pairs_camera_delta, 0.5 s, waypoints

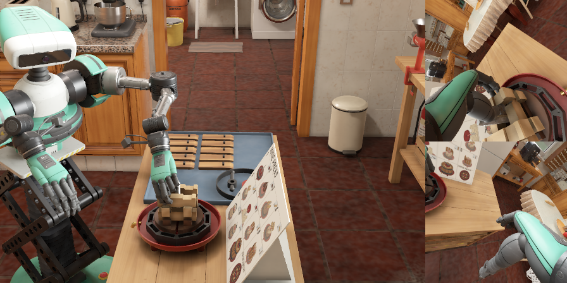R -396 154 1358, 0 89 46, 80 28 -54, 96, tips 15 -12 123, 21 106 124, 4 106 125, -13 107 122, -28 104 102. L -135 168 1558, 28 86 43, 3 -46 89, 19, tips 15 -30 124, 24 -64 125, 6 -64 125, -10 -43 56, -22 -42 51. Base. Camera 1030, 0 -89 -46

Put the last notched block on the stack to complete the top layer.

R: position x=+0 y=+0 z=+0 thumb thumb_x=+0 thumb_y=+0 thumb_z=+0 index index_x=+0 index_y=+0 index_z=+0 middle middle_x=+0 middle_y=+0 middle_z=+0 ring ring_x=+0 ring_y=+0 ring_z=+0 little little_x=+0 little_y=+0 little_z=+0 | L: position x=+1 y=+6 z=+4 grip=-15 thumb thumb_x=+1 thumb_y=-19 thumb_z=-6 index index_x=-1 index_y=+9 index_z=-3 middle middle_x=-1 middle_y=+10 middle_z=-4 ring ring_x=+0 ring_y=+0 ring_z=+0 little little_x=+0 little_y=+1 little_z=+1 | base forward=+0 left=+0 turn_left=+0.0
